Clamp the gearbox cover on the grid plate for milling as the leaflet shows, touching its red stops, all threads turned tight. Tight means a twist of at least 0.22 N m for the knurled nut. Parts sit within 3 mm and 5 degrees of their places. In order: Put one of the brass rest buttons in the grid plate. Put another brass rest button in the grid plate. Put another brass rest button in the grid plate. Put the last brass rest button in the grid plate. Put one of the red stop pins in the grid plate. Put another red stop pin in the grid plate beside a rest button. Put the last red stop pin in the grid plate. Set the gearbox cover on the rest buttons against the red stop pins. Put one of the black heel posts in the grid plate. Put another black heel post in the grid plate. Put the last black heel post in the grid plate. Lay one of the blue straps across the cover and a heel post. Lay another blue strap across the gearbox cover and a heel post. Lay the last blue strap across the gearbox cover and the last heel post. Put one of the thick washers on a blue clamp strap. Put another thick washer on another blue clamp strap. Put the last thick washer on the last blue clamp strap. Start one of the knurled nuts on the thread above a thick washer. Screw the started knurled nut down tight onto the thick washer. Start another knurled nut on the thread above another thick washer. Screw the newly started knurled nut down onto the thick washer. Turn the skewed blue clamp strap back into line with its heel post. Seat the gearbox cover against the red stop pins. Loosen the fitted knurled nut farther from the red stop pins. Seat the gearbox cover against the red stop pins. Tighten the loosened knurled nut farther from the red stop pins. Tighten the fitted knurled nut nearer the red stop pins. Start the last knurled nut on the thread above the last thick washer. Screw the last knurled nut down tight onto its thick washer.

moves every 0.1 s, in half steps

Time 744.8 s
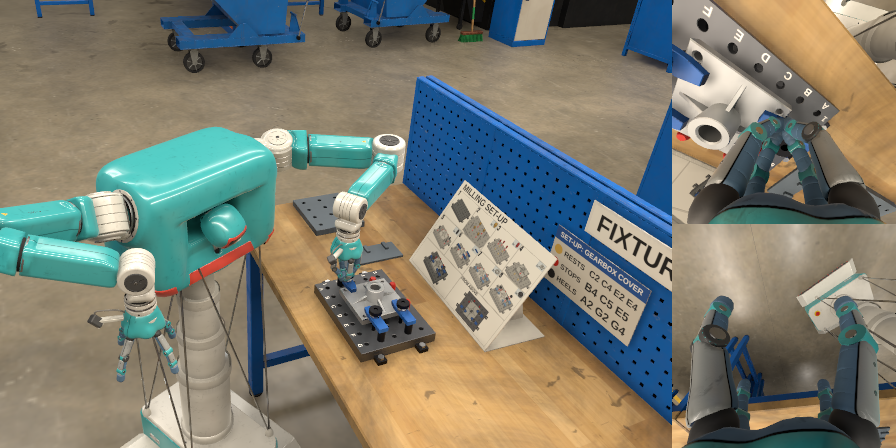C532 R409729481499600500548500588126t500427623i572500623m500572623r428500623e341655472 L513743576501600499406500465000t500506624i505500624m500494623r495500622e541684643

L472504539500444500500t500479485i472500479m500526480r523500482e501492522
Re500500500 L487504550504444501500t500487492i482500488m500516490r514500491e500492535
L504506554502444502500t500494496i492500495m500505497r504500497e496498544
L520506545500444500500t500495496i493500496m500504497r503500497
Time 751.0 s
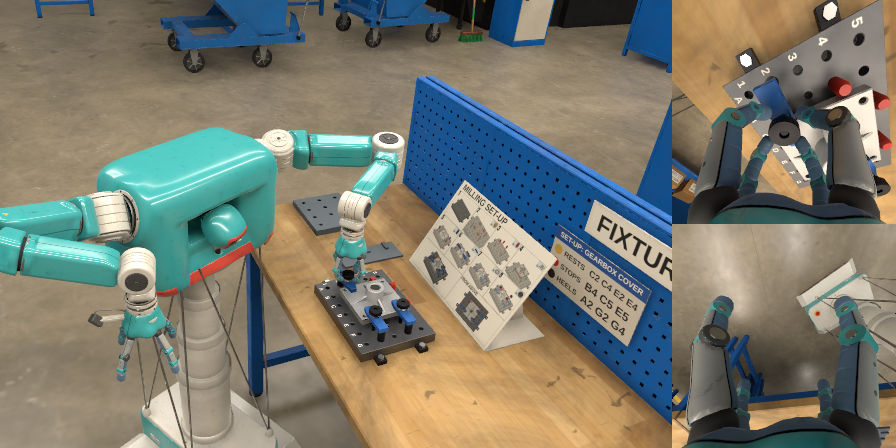C532 R409729481499600500548500588126t500427623i572500623m500572623r428500623e341655472 L517746583500600501573499569038t500526623i526500623m500474623r474500623e541685649

Lt500496500i495500500m500505500r505500500
Lt500496500i495500500m500505500r505500500
Li495500500m500505500r505500500
Lt500496501i495500500m500501500r501500500
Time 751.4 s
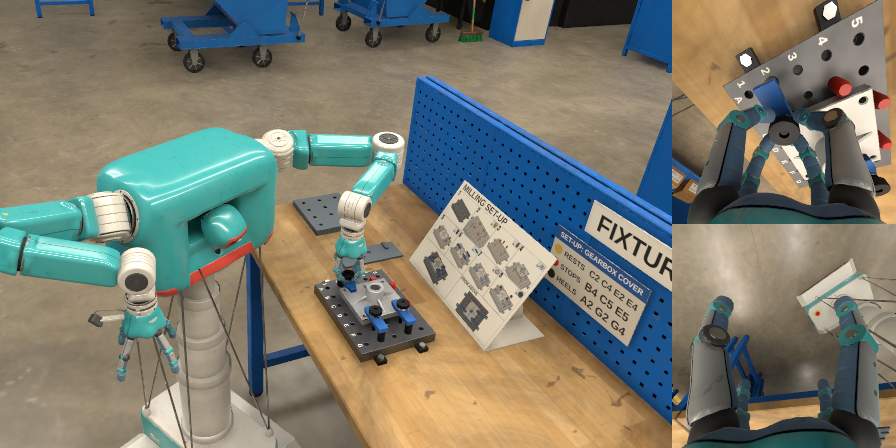C532 R409729481499600500548500588126t500427623i572500623m500572623r428500623e341655472 L517746583500600501573499569031t500522623i521500624m500477624r477500624e541685649

Lt500500501i499500499m500502499r502500499
Lt500492497i487500494m500514494r515500494
Lt500484491i476500486m500526486r527500486
hold
hold
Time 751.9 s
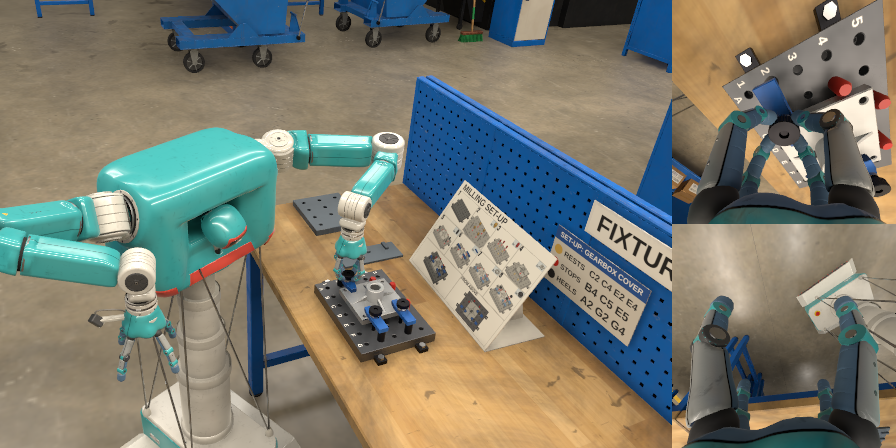C532 R409729481499600500548500588126t500427623i572500623m500572623r428500623e341655472 L517746583500600501573499569028t500520622i520500622m500479623r479500623e541685649

L500496502498524500500
L500496502498566500500i478500488e498494500
Re502496500 L500496500500594498500
L498496500500604498500t500484491i475500486m500527485r527500484
